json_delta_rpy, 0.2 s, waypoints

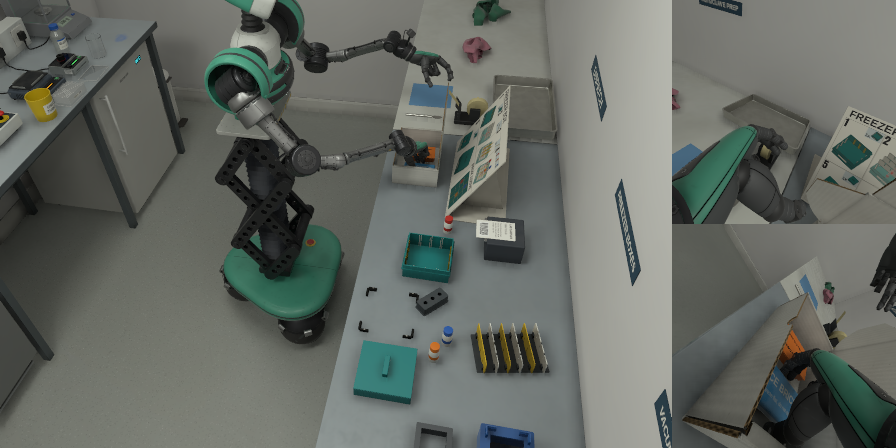R 554 3 22, 39 1 -92, 0 100 1, 68, tips 16 5 124, 24 88 125, 7 88 126, -10 42 58, -22 41 52. L 590 271 219, 51 -58 -64, -74 -67 0, 73, tips 15 -3 124, 24 -90 126, 6 -91 125, -10 -40 66, -21 -40 59. Base. Camera 638 -1603 1329, -17 69 -70, 98 20 -4

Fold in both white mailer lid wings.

{"right": {"position": {"x": -0.8, "y": -0.4, "z": 2.6}, "grip": 0.70, "thumb": {"thumb_x": 0.0, "thumb_y": 0.3, "thumb_z": 0.0}, "index": {"index_x": 0.0, "index_y": -1.2, "index_z": 0.0}, "middle": {"middle_x": 0.0, "middle_y": 0.2, "middle_z": 0.0}, "ring": {"ring_x": 0.0, "ring_y": -3.0, "ring_z": 4.0}, "little": {"little_x": 1.0, "little_y": -1.0, "little_z": 6.0}}, "left": {"thumb": {"thumb_x": -0.3, "thumb_y": 0.6, "thumb_z": 0.0}, "index": {"index_x": 0.0, "index_y": 0.2, "index_z": 0.0}, "middle": {"middle_x": 0.0, "middle_y": 0.1, "middle_z": 0.0}, "ring": {"ring_x": 0.0, "ring_y": -0.1, "ring_z": 0.0}, "little": {"little_x": 0.2, "little_y": 0.0, "little_z": 0.0}}, "base": {"forward": 0.1, "left": -0.1, "turn_left": 0.0}}
